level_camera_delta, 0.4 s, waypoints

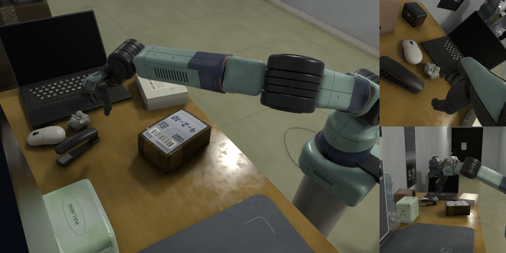R -242 589 716, -6 100 4, -83 -7 56, 50, tips 15 14 124, 21 79 125, 4 79 125, -13 80 121, -28 82 109. Camera 712, 3 67 74, 100 -4 0

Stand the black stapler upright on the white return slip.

R443533445495494493499t500500500i500500500m500500500r500499500l500500500
